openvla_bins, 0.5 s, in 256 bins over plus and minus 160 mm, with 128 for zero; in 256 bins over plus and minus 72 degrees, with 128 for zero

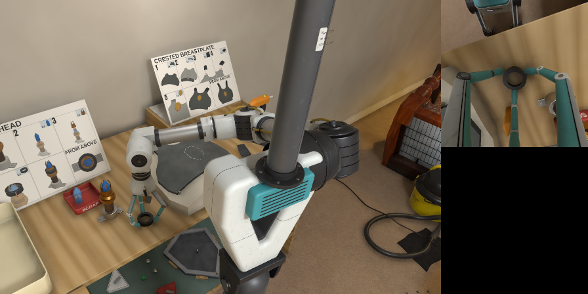R -265 252 1282, -6 80 60, -99 -12 6, 55, tips 0 -34 199, 29 17 199, -29 17 200. Camera 1800, 7 -80 -60

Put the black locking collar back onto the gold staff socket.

128 117 120 128 129 129 53 128 139 126 114 120 124 142 120 124
